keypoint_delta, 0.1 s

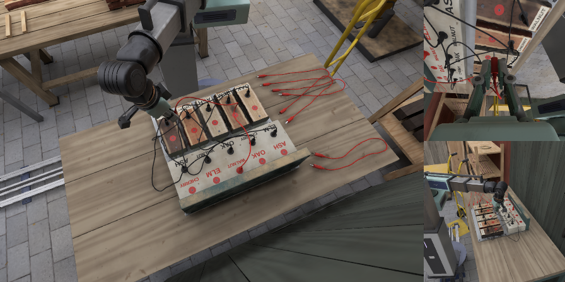R -128 566 340, 25 95 19, -61 0 79, 12. Base. Camera 1606, -1 91 41, 100 1 0

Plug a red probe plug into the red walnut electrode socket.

R452572490529484520547484504
